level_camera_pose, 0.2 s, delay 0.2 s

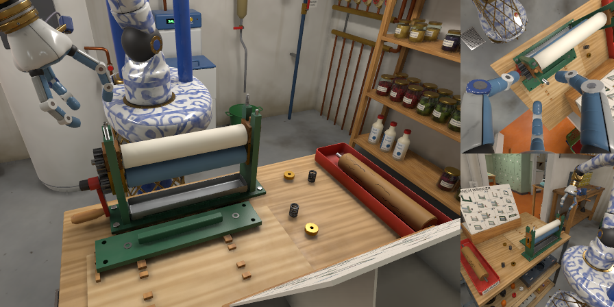R -258 233 509, 34 93 14, 76 -18 -62, 67, tips 0 -41 146, 36 21 147, -36 21 147. Base. Camera 519, 1 54 84, 100 -2 0
R436558377534593514576482438067t500500500i500500500m500500500 B500500500

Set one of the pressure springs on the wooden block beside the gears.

R458552383502600501586499450067t500499500
